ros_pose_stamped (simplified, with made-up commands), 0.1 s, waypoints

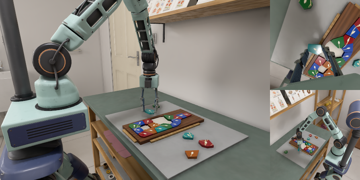R 473 108 70, 0 0 -100, 72 -70 0, 56. Base. Camera -7 -606 419, 46 84 -27, 87 -49 -3
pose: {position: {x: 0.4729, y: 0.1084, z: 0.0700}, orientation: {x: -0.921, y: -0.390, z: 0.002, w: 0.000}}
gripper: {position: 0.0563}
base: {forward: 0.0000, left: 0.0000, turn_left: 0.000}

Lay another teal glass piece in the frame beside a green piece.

pose: {position: {x: 0.4974, y: 0.0551, z: 0.0675}, orientation: {x: -0.991, y: -0.136, z: -0.002, w: -0.003}}
gripper: {position: 0.0502}
base: {forward: -0.0001, left: 0.0000, turn_left: 0.000}
